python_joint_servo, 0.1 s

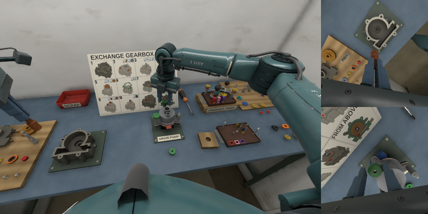R joints 89 23 -91 79 -91 89 89, 527 -93 978, -1 0 -100, -55 -84 0, 35. L joints 106 71 -89 113 -78 103 -22, 391 328 1101, 1 0 -100, -91 -42 -1, 5. Torso joints 427. Base. Head -9 45. Camera 110 -12 1358, 70 -11 -70, -15 -99 0
right.servo_j([1.545, 0.399, -1.583, 1.373, -1.583, 1.546, 1.554])
right.gripper.move(0.035)
left.servo_j([1.858, 1.236, -1.549, 1.973, -1.370, 1.796, -0.376])
left.gripper.move(0.005)
torso.move(0.427)
base.move(0.000, 0.000, 0.000)
head.move(-0.149, 0.780)

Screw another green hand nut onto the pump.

right.servo_j([1.543, 0.399, -1.581, 1.373, -1.584, 1.549, 1.013])
left.gripper.move(0.000)
